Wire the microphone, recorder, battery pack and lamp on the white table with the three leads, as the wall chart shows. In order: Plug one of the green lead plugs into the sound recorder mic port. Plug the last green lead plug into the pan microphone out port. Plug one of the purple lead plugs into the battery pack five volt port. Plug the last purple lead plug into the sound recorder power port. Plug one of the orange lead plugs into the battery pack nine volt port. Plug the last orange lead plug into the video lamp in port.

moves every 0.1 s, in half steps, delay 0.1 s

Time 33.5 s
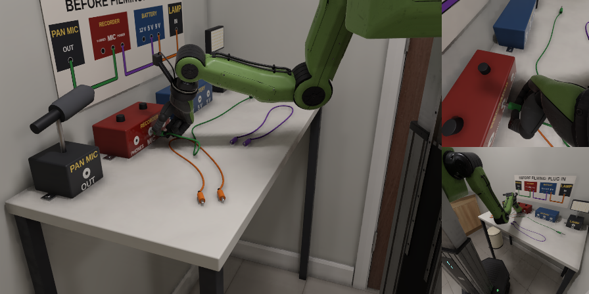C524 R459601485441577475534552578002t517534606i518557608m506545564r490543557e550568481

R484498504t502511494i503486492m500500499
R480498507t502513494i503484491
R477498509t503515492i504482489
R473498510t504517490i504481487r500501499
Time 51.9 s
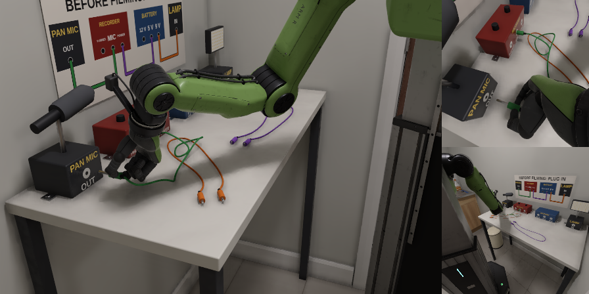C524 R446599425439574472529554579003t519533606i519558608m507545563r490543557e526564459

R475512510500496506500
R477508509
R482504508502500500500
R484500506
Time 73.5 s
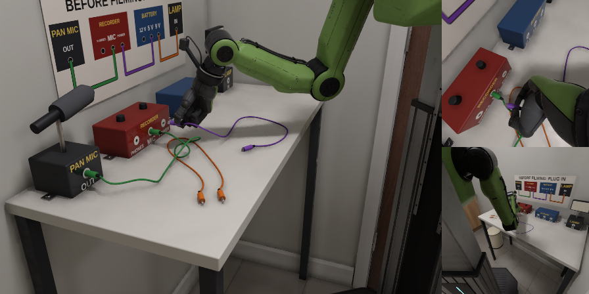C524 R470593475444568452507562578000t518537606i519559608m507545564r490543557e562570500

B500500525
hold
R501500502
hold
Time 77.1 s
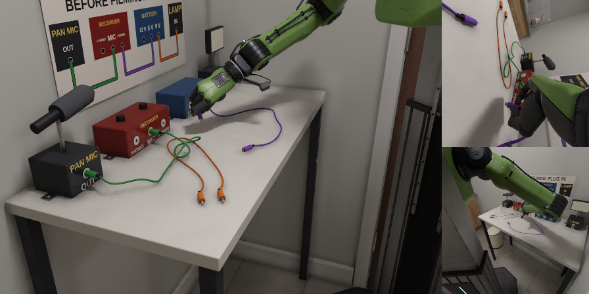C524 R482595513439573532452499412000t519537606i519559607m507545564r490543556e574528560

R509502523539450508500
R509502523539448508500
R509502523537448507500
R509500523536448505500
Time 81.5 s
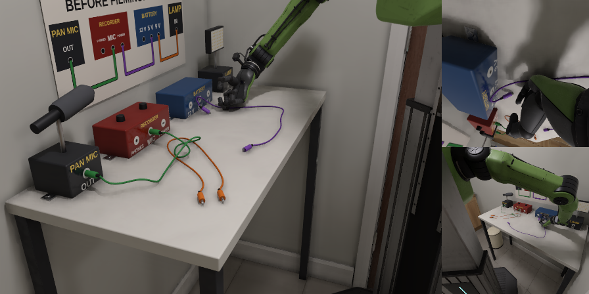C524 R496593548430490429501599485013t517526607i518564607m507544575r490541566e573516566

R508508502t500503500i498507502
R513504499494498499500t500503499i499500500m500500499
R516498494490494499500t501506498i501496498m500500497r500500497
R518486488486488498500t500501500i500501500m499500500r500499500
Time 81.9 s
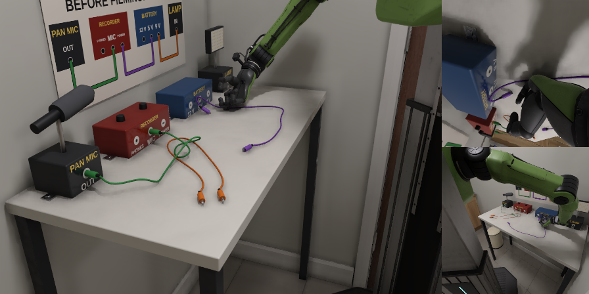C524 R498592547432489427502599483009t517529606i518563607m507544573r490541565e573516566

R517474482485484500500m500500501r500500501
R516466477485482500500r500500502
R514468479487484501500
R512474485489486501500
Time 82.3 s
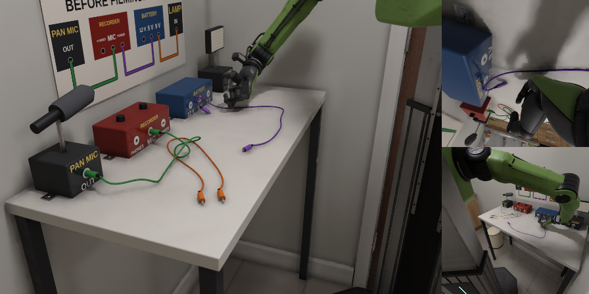C524 R501587544440482422504597475010t517529607i518565608m507544574r490540566e572514566

R509484490491492502500
R505492495496496501500
hold
R500498498
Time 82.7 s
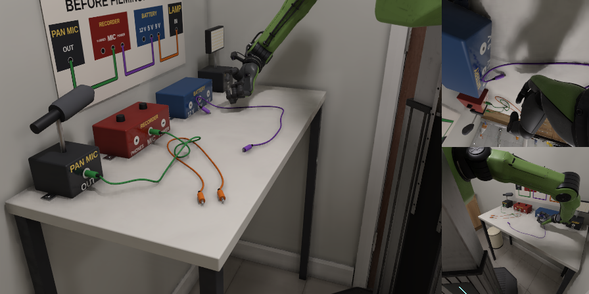C524 R503584542445478420504595471010t517529607i518565608m507544574r490540566e571513566

hold
hold
hold
hold
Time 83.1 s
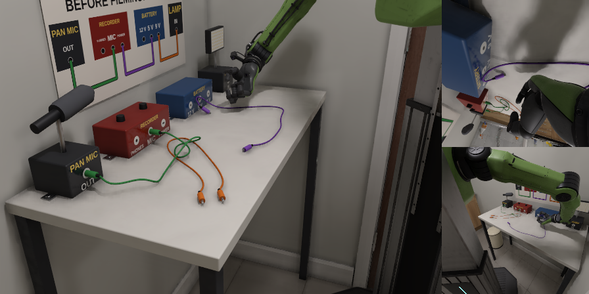C524 R503584542445478420505595471010t517529607i518565608m507544574r490540566e571513566

hold
hold
B496500501
B485500505
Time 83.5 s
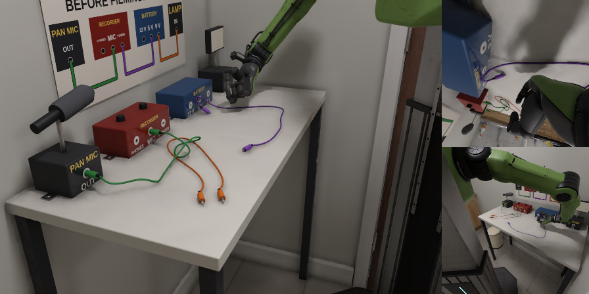C524 R503584542445478420505595471010t517529607i518565608m507544574r490540566e571513567

B469500509
B455499513
B446499515
B444499515
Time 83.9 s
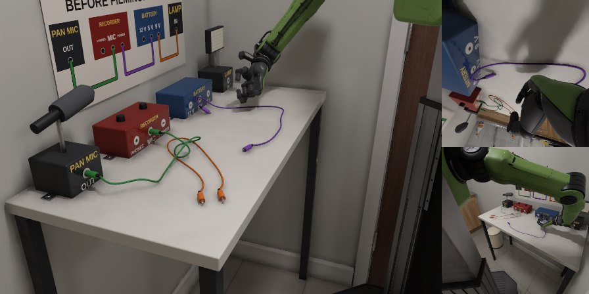C524 R513584543447478418506595471010t517529607i518565608m507544574r490540566e579513569

B450499514
B460500512
R495502497 B474500507
hold
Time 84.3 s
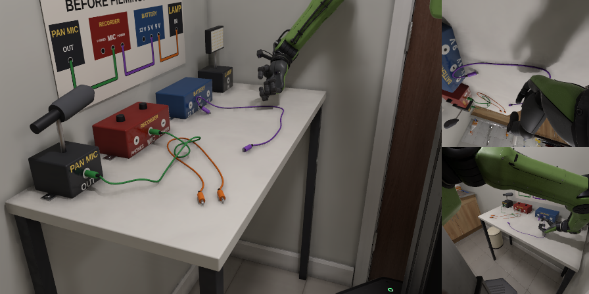C524 R529584547450478416506595471010t517529607i518565608m507544574r490540566e594513575

hold
hold
hold
hold
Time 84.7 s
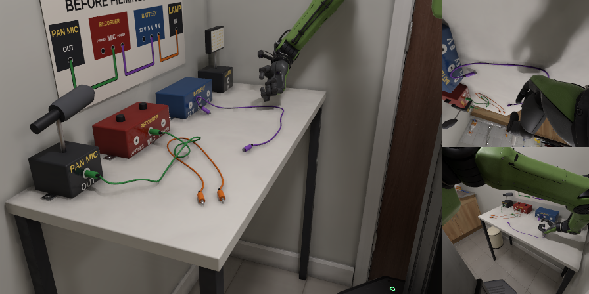C524 R529584546450478416507596471010t517529607i518565608m507544574r490540566e596513576

R497492497492504490500
R484488492483508477500
R474484487476512463500
R470482486471514453500
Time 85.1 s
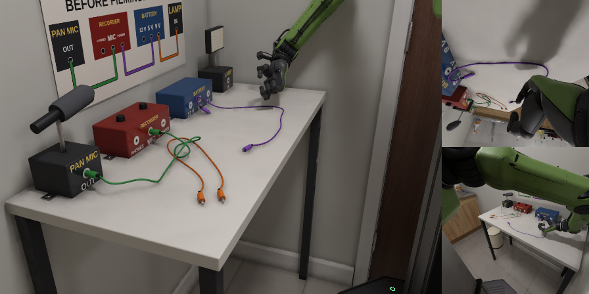C524 R526582545443478421519590461010t517529607i518565608m507544574r490540566e595513576

R470482486470516449500
R472484487470516447500
R473488485472516448500
R471490482473518446500
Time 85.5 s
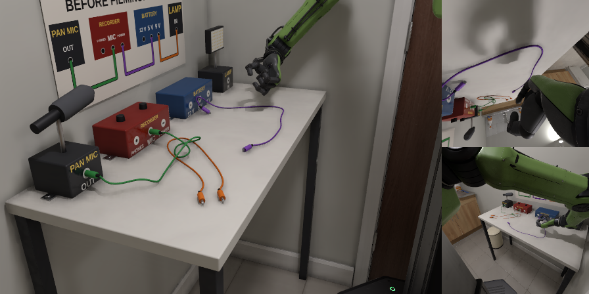C524 R520579543429485432541570442010t517529607i518565608m507544574r490540566e592513575

R470494480474520446500
R470498480476520447500
R468502480478524447500
R467506477480526448500
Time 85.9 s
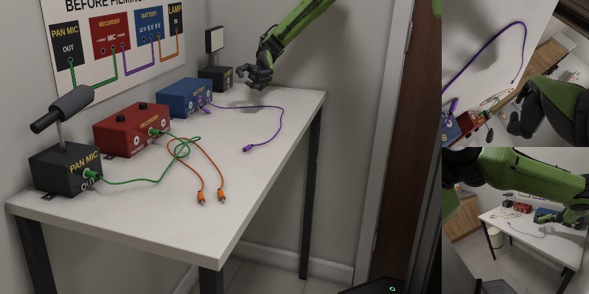C524 R513579540417505444553539425010t517529607i518565608m507544574r490540566e590513575

R467510477480528448500
R465510477482532450500
R464514479484536450500
R464514479483538452500
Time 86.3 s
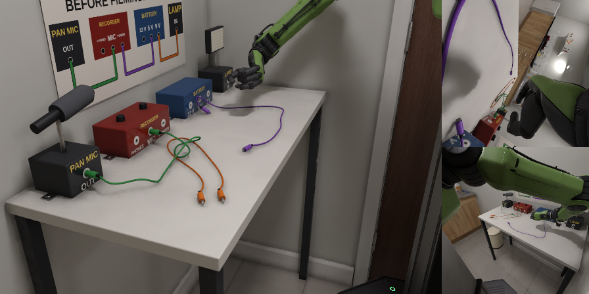C524 R505583535413534463541505409010t517529607i518565608m507544574r490540566e589515574

R464514480482540456500
R464514480484544459500
R467514483483546461500
R469512486482548465500
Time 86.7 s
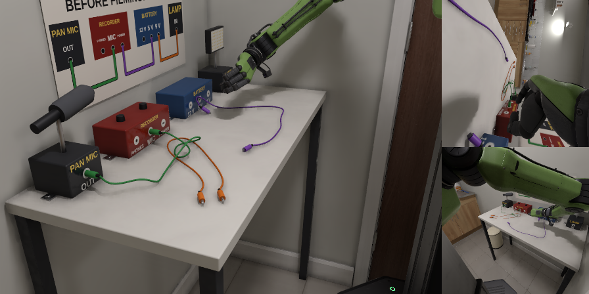C524 R497587532419557484508485402010t517529607i518565608m507544574r490540566e588517573

R469510490484550467500
R473508493483550471500
R477508494482552475500
R480506497481554477500
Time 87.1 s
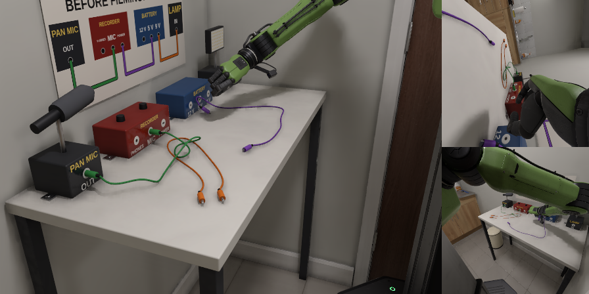C524 R492589531430572502473475407010t517529607i518565608m507544574r490540566e588519572

R483504502481554479500
R486502505480556481500
R488500505480556482500
R492498508477556486500
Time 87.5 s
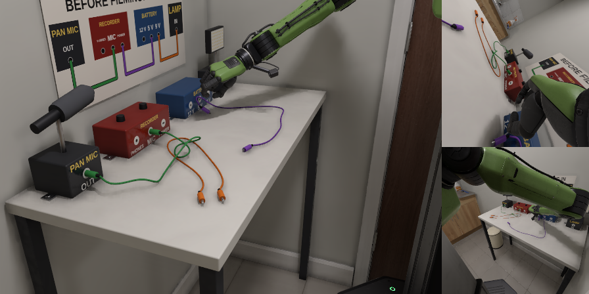C524 R489590532448584517431470435010t517529607i518565608m507544574r490540566e589524570

R495498511478556488500
R499498512478558488500
R503498513477558492500
R504498516477556494500
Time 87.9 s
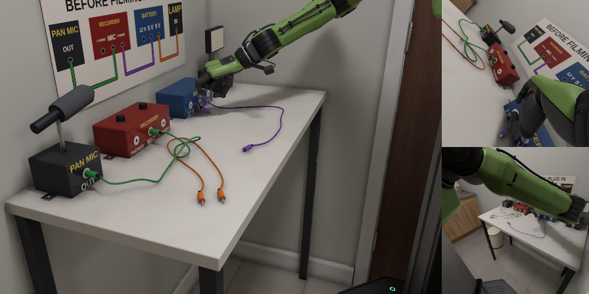C524 R490590535464591520408469475010t517529607i518565608m507544574r490540566e589528568

R506496518479556495500
R508496518478558497500
R508498517478558498500
R510498517477558500500
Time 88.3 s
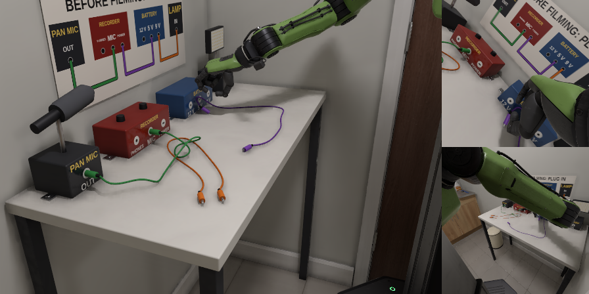C524 R492590538473595518406470515010t517529607i518565608m507544574r490540566e589532566

R512498519477558502500
R511500521476558504500
R509502521478556507500
R510504519478556507500
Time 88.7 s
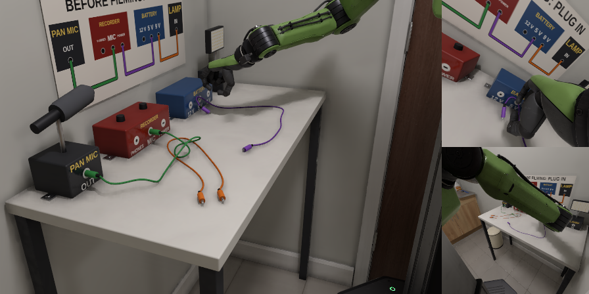C524 R494590543477597510425476562010t517529607i518565608m507544574r490540566e588539560

R508506518477556509500
R506508518477556511500
R504510517478556513500
R504512517478556513500
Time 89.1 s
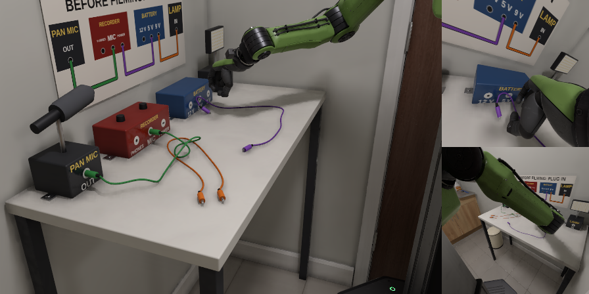C524 R495592546472596504459484590010t517529607i518565608m507544574r490540566e586544555

R502516515480556515500
R501516513480554515500
R502514509484544513500
R500508506492528508500
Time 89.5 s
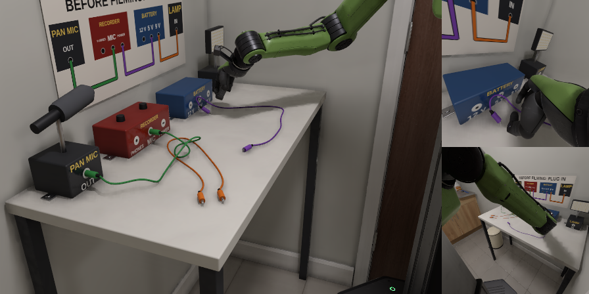C524 R495596548463593503497496600010t517529607i518565608m507544574r490540566e583549549

R501504504497514503500
hold
hold
hold
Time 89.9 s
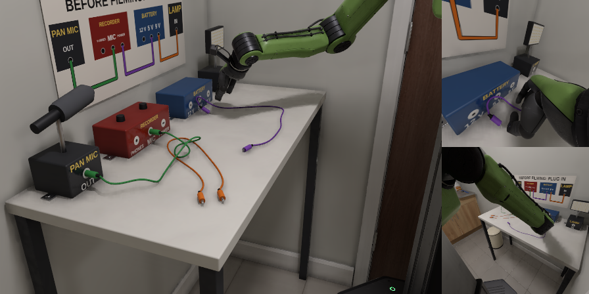C524 R495596549462592503503498600010t517529607i518565608m507544574r490540566e582549548

R497510512500498502500t500502499i500499499
R494522523499498506500t501504499i501496499m500500498r500500498
R494532533498500508500t500501500i500499500m499500500r500500499
R493538537499500506500t500502499i500498499m500500499r500500499
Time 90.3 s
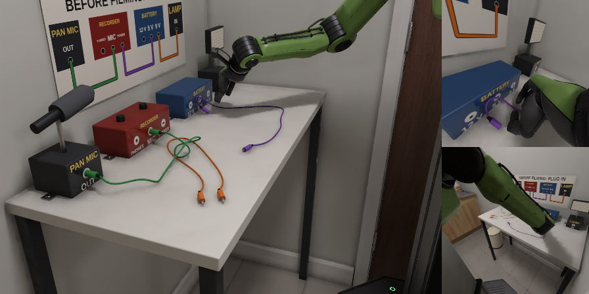C524 R494600553459591503503498600007t518531606i518563607m506544573r490540565e584549549

R493536527498500501500t500499501i500500501m500500501r500500501
R497530512499500496500t500500499i500498500
R500520502500498494500t500503499i500496499m500500498r500500498
R500512498t500500501i500500501m500500501r500500501
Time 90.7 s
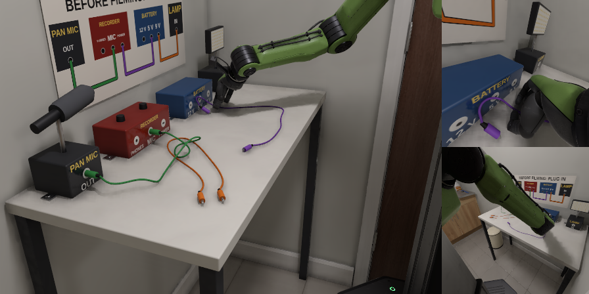C524 R493607557460592502502499600006t518532605i518562607m506544574r490540565e583550548

R500506498499500498500t500499501i500501501m500500501r500500501
hold
hold
R500500500500500500500t500504500i500496500
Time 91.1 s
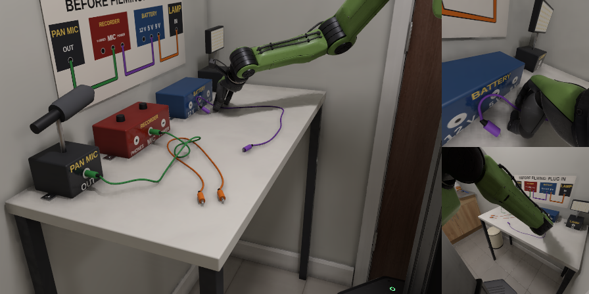C524 R493608557461592501502500600007t517531606i518562608m506544574r490540566e583550547

Rt500505500i500495500
Ri500495500
Ri501495500
Ri501495500
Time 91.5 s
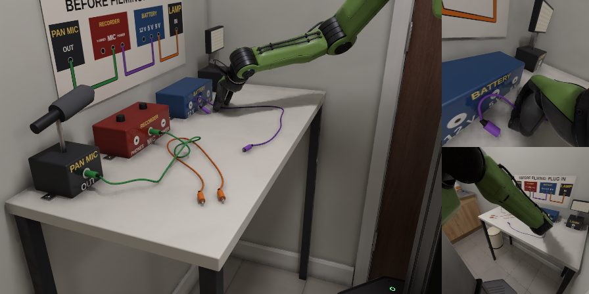C524 R493608557461592501502500600000t518535606i518558608m507544574r490540566e583550547

Rt500501500i501495500
Rt500502500i500495499
Rt500503500i500495499
Rt500504500i501495498
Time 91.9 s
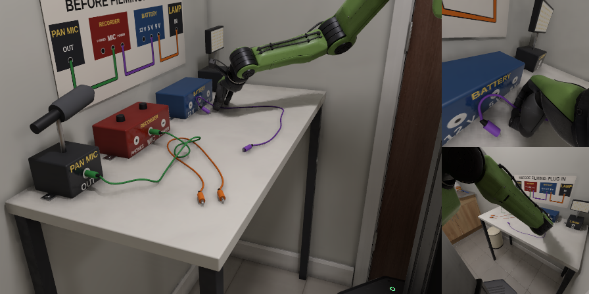C524 R493608557461592501502500600000t518537607i519553609m507544574r490540566e583550547

Rt500505500i501495498
Rt500501499i501498498
Rt500504497i501495496m500500499r500500499
Rt500506496i501492495m500500497r500500497
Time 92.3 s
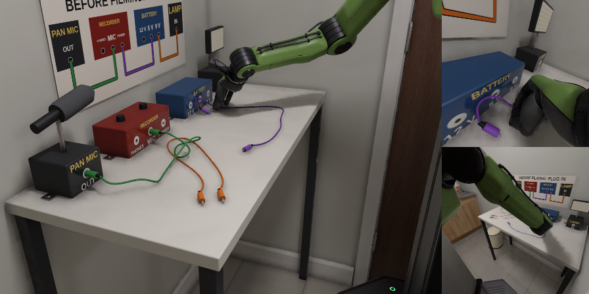C524 R493608557461592501502500600000t518537607i519552609m507544574r490540566e583550547

hold
Rm500500497r500500497
Rm500500497r500500497
Rt500507497m500500497
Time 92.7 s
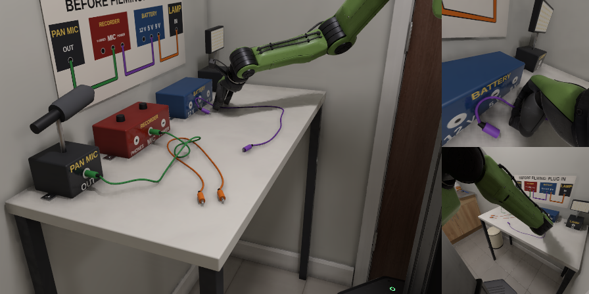C524 R493608557461592501502500600000t518538607i519552608m507544570r490540562e583550547

Rm500500497r500500497
Rm500500497r500500497
Rm500500497
R502502500500502498500m500500497r500501497
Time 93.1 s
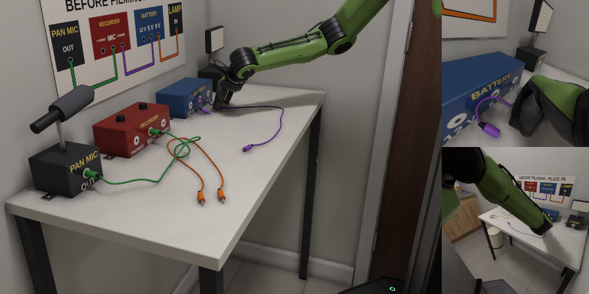C524 R493608557461592501502500600000t518538607i519552608m507544567r490541559e583550547

R504504499501504496500m500500497
R517504496501504496500
R533506494500504498500t500506497m500501498r500501499
R543506492t500507497
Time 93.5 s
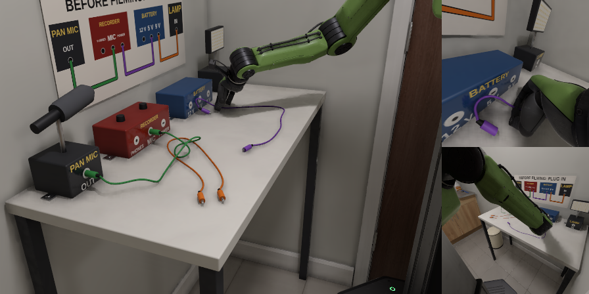C524 R496608556463593502504499600000t518538606i519552608m507544564r490542557e583551547

R550506492502500500500r500501499
R549506486500494500500r500501499
R547506477500486498500
R544506472499480496500
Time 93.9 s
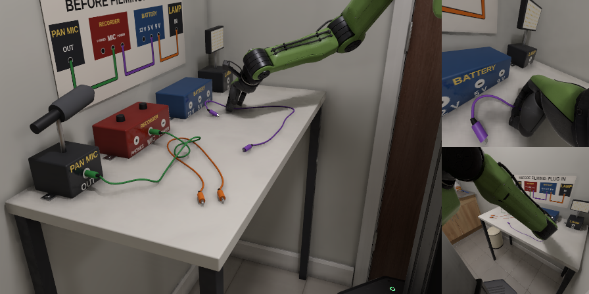C524 R506608552463593501500499600000t518538606i519552608m507545563r490543555e592549552

R543506470499476496500
R539504469499476498500
R535504468497476497500
R526504470499476496500
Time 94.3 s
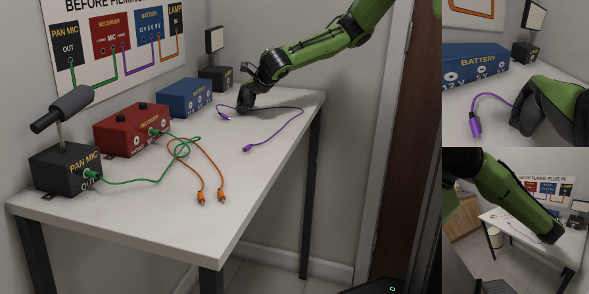C524 R513608547464593495485500599000t518538606i519552608m507545563r490543555e598547556

R522504470500474494500
R518504470499474496500
R518504470497476495500
R518504470499476496500
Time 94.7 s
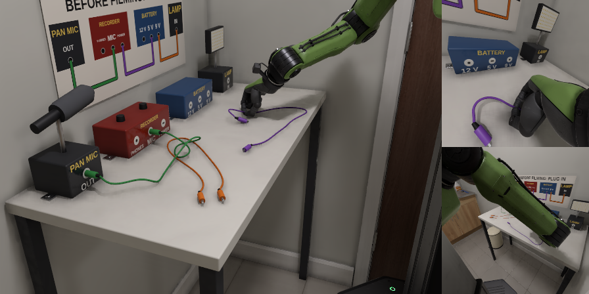C524 R518608540469594488468501595000t518538606i519552608m507545563r490543555e602545559

R518504470499476496500
R513504474499480498500
R509504482498486500500
R504504491498492500500
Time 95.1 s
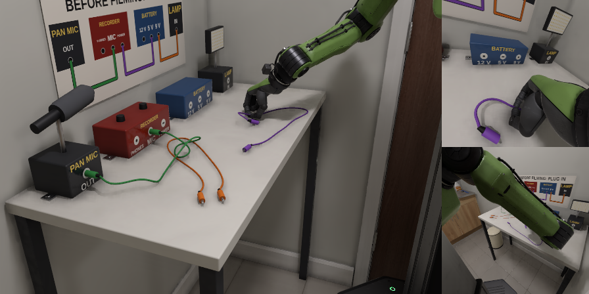C524 R521608534473595483453503588000t518538606i519552608m507545563r490543555e605543560

R503506497
hold
hold
hold
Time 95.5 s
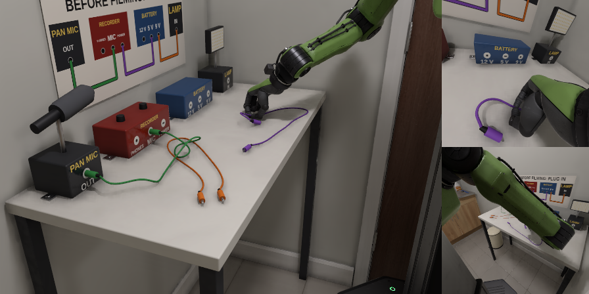C524 R521608533473595482452503588000t518538606i519552608m507545563r490543555e606543560

R500504502502492499500
R500504502505484497500
R497504503509474496500
R495504503511468497500
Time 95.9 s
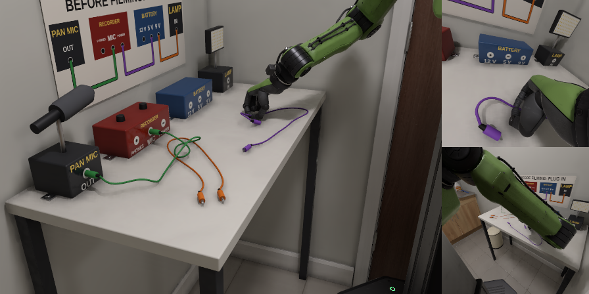C524 R521608533477596483443500582000t518538606i519552608m507545563r490543555e605541562

R495502505511464497500
R495502505511464497500
R495502505513464497500
R495502503513464497500
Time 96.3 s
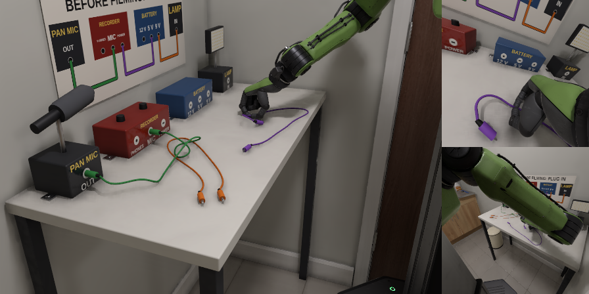C524 R520608534483598486423495564000t518538606i519552608m507545563r490543555e604536566

R495502505513464499500
R495502505513462499500
R493502504513462499500
R493502504513464499500
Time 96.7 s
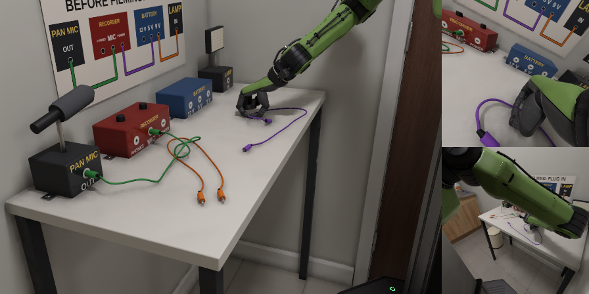C524 R520608534486599491410492544000t518538606i519552608m507545563r490543555e603532568

R495502503513464499500
R495502503513464499500
R495500503512464501500
R493500504512464501500
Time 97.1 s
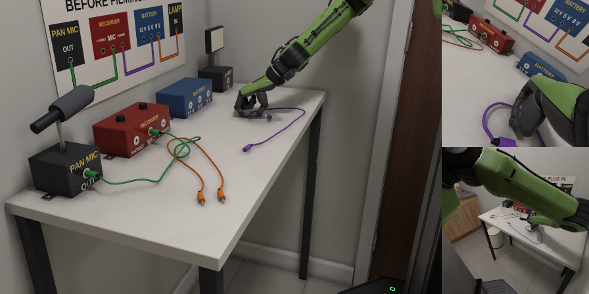C524 R519608535488599497402489515000t518538606i519552608m507545563r490543555e600525572

R493500502512464501500t500505497
R496500501512464501500t500503498i501495497r500500501
R496500501512464503500i501496498m500500502r500499502
R496500501512464503500r500499503
